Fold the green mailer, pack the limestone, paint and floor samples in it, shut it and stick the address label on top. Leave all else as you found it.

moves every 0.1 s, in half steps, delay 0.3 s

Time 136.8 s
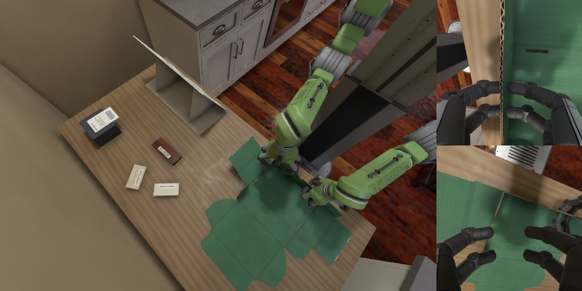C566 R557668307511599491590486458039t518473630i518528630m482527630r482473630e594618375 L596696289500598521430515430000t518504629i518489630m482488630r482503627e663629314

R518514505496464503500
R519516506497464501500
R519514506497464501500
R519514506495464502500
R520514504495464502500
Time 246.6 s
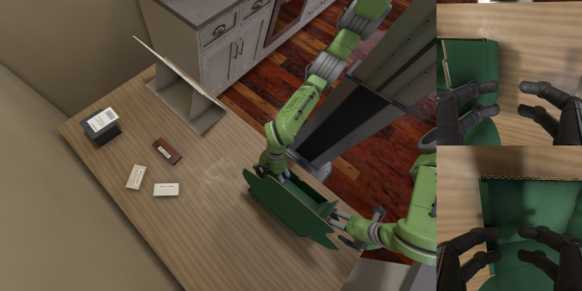C566 R555685300511595472573473437020t518483629i518519631m482519630r482481631e595625378 L603678255487599512573517433026t519520631i518479631m482480631r482520631e662619306

L475518521m500500499
L484510512
Rt500490506 L494504506
Lm500499501
Rt500489506
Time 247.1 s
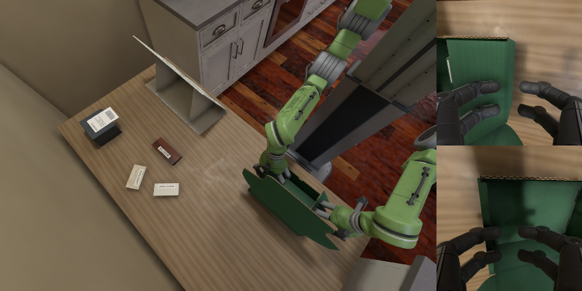C566 R555685300511595472573473437021t518482630i518519631m482519630r482481631e595625378 L596681262487598512572518433024t519520631i518481631m482480630r482520631e660620307

L497502501t500503500i500495501m500496501r500503500
L492506507502500501500t500508500i500488500m500490500r500508499
L485512510503502504500t500510501i500483500m500485500r500510500
L484518512i500484500m500486500r500508500
L485522510502500501500i500489499m500490500
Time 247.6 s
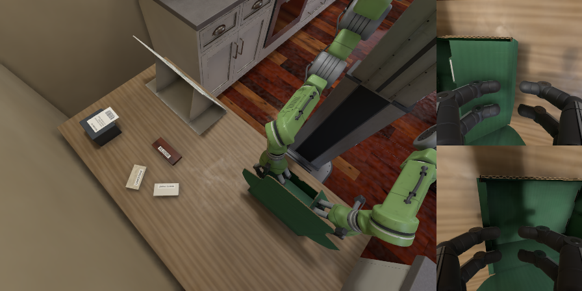C566 R555685300511595472573473437022t518481630i518519631m482519630r482481631e595625378 L595681263487598512572518434024t519521631i518480631m482480630r482521631e660620307

L488526509t500501500i500493500
L490528506498500499500t500500499
L493530505494500494500i500499501m500498501
L493530505493500492500i500503501m500500501
L493530505490500490500i500506500m500501501
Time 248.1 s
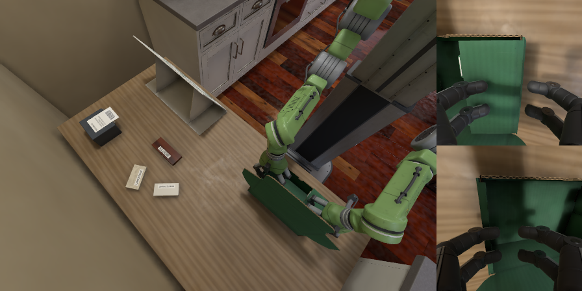C566 R555685300511595472573473437022t518481630i518519631m482519630r482481631e595625378 L592686266485598515572521434052t519531632i518463630m482465630r482531631e659621307

L495530504485500485500i500506500m500502501
L496528503485500485500i500505500m500503501
Rt500490507 L497522501487500486500t500501501m500504500r500499500
L499516502491500491500t500498500i500506499m500508498r500494498
Li500506499
